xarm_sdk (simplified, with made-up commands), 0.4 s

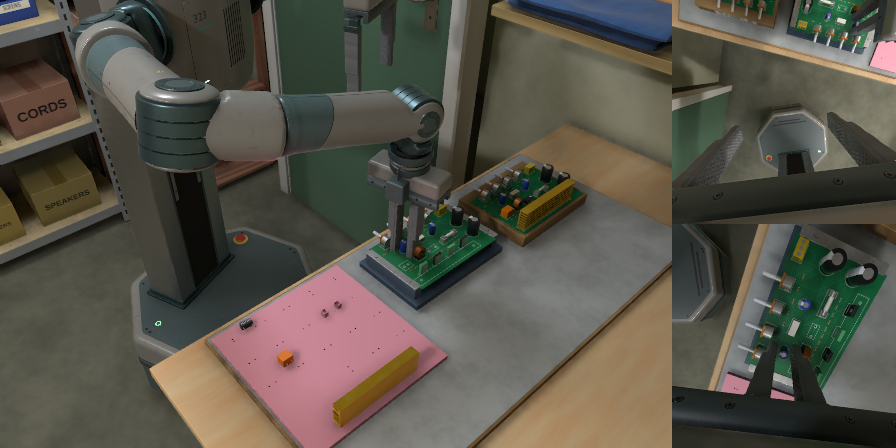R 636 -206 62, 0 0 -100, 99 -14 0, 21. L 473 -2 264, 0 0 -100, 0 -100 0, 128. Base. Camera 909 -940 753, -37 67 -64, 88 47 -2
right.set_servo_cartesian([636.0, -205.5, 61.6, -179.8, 0.0, 81.7])
right.set_gripper_position(141)
left.set_servo_cartesian([472.6, -2.1, 263.8, -179.9, 0.2, 0.1])
left.set_gripper_position(850)
base.move(0.0, 0.0, 0.0)

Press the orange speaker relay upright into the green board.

right.set_servo_cartesian([635.6, -205.8, 74.1, -179.8, 0.0, 81.7])
right.set_gripper_position(174)
left.set_servo_cartesian([471.8, -2.2, 264.5, -179.9, 0.1, 0.0])
base.move(0.0, -0.1, 0.0)
